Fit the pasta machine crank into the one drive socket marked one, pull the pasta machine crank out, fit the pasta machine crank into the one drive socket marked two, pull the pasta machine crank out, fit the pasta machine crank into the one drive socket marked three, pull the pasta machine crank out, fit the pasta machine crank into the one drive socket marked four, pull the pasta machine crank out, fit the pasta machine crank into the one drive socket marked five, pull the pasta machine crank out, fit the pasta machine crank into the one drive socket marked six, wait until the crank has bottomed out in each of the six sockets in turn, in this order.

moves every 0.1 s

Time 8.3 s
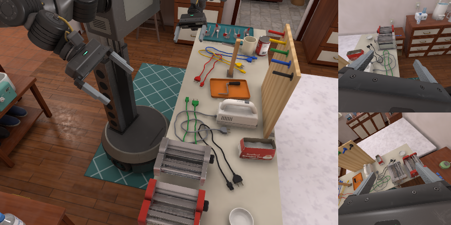C548 R467604370576558472458512410110e354571402 L520637482475543413411525538110e574625591

R500501500 L500501500
R500504500 L500504500
R500511500e500508500 L500511500e502504499
R500519500e500516500 L500520500e502513499
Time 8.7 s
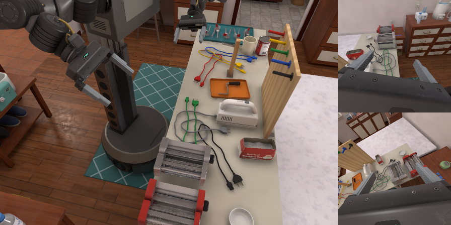C548 R467606370576558472458512410110e354572402 L520639482475543413411525538110e573626591

R500526500e500522501 L501526500e501520499
R500528500e499522501 L501528500e500522500
R499526500e500521501 L501525500e501519500
R499523500e500520500 L500523500e502516499
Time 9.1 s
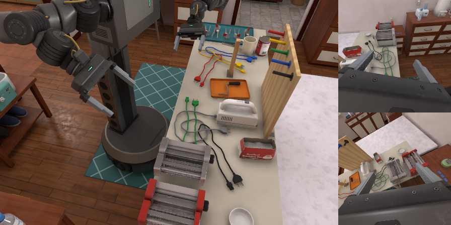C548 R467616370576558472458512410110e354581402 L521649482475543413411525538110e573637592

R499520500e500519500 L500520500e503513498
R500517500e501518500 L500518500e504511497
R500511500e501514500 L500511500e506504496
hold
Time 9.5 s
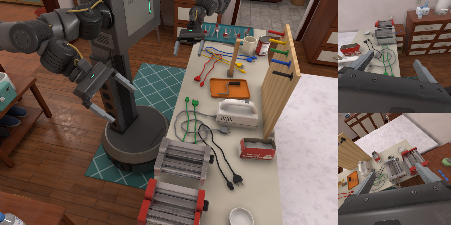C548 R467622370576558472458512410110e354589402 L520655482475543413411525538110e573643591

hold
hold
hold
hold
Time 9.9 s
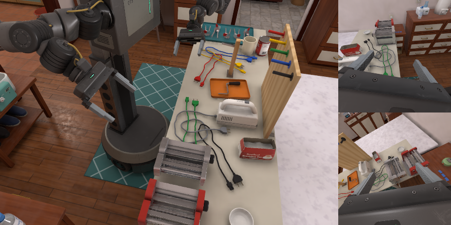C548 R467622370576558472458512410110e354589402 L520655482475543413411525538110e573643591

L502504499503497502475
L504507498507494506460
L508510497513488511460
R500502500 L512515496518482515460
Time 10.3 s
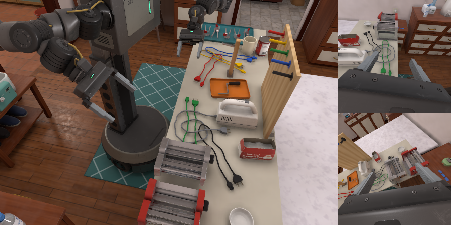C548 R467622370576558472458512410110e354589402 L522657481480551417405511529078e576638587

L518518497522475518460
L523521499524470519471
L529522504523467518500
L533524509522465517500
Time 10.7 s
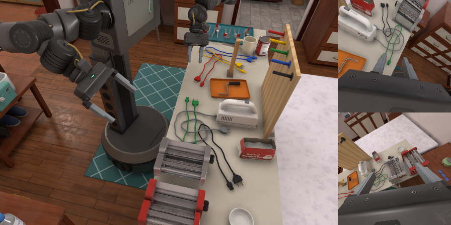C548 R467622370576558472458512410110e354589402 L532665481496573432402483488042e580621572

L538527514521462516500e502457476
L542529517520461514500e500458480
L547531521517460511500e499461486
L550533524516460508500e498468490
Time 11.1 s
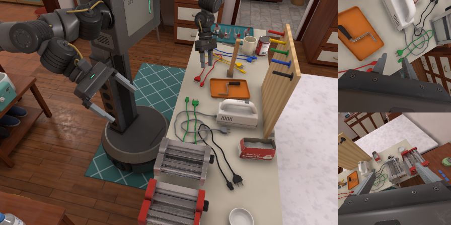C548 R467622370576558472458512410110e354589402 L550677488513589456428477434042e580607565

L551534526513462505500e498477492
L551534527511464503500e498488492
L550534527509466501500e499495495
L549534527508469499500e499498495
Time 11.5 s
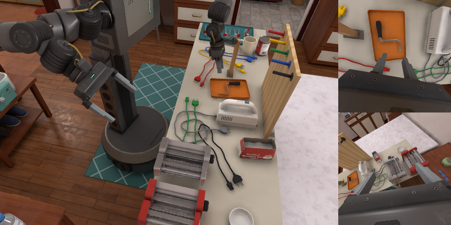C548 R467622370576558472458512410110e354589402 L571690498525594479471487405042e579603562

L542530524507475498500e499501494
L533524519505480498500
L523517513503486498500
L515512509502492498500
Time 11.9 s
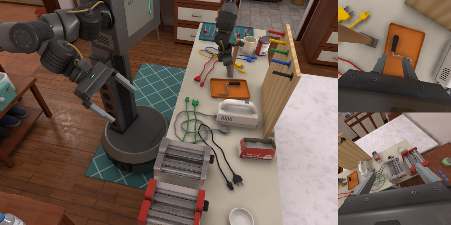C548 R467622370576558472458512410110e354590402 L584699505531595493495494400042e579606561

L506506504501497499500
L501503501
hold
L500501500
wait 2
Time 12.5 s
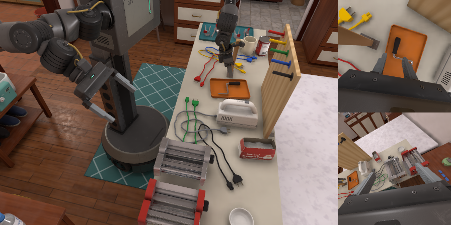C548 R467622370576558472458512410110e354590402 L585700506532595494497494400042e579607561

hold
hold
L500502500
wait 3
L503505499
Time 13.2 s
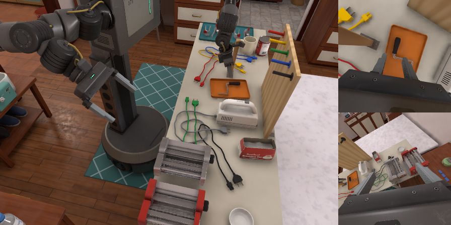C548 R467622370576558472458512410110e354590402 L585700506532595494497494400042e579607561

L506510498500501500500
L511519498501502500500
L515525497501503500500
L515525497
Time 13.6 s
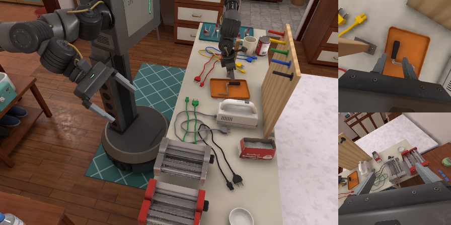C548 R467622370576558472458512410110e354590402 L589708504532595494494495400042e579612560

L511522498500501499500
L508520499
L507521499
L506517499
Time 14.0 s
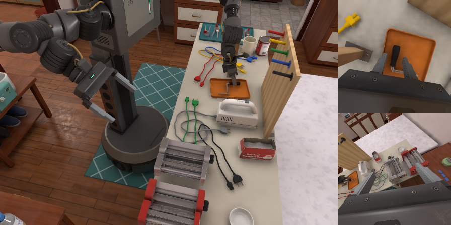C548 R467622370576558472458512410110e354590402 L593715504532594494494496400042e578618559

L504515500
L503508499
hold
hold
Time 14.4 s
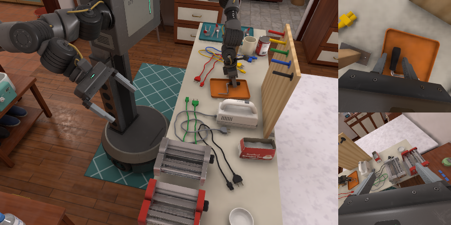C548 R467622370576558472458512410110e354590402 L594718504533594494493496400042e578620559

L499501500500500500460
L500501501500500500460
L500501501500500500460
L501501500500500500469
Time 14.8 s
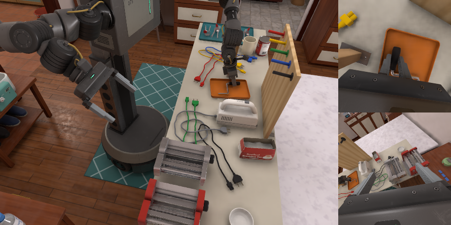C548 R467622370576558472458512410110e354590402 L594718504533594494493496400020e578620559

L500501500
hold
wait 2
R503504502504501499484 L500499500
R507509504509502499460 L500496499
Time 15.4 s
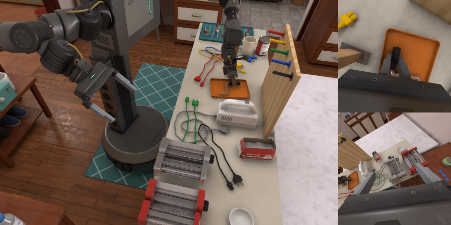C548 R468622370576558472457513411110e354590401 L594718504533594494493496400020e578620559

R514516507517503498460 L499490499
R521523510525505497460 L498484498
R528530514534508497460 L495478496500501500500e502476499
R532533518540510499466 L493474494500503500500e501475498
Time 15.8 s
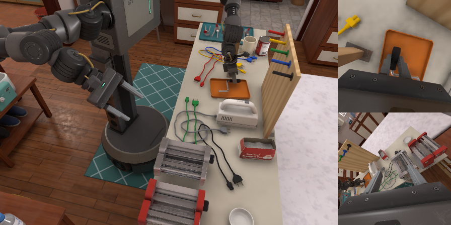C548 R476630374577562487453543423068e361593394 L593712503533594493493495400020e578616559

R533534521544511501500 L489472490500509501500e502474500
R533533523545511504500 L486471486500515501500
R532531525544511507500 L483471482500521501500
R530529527543511510500 L480473480500523500500
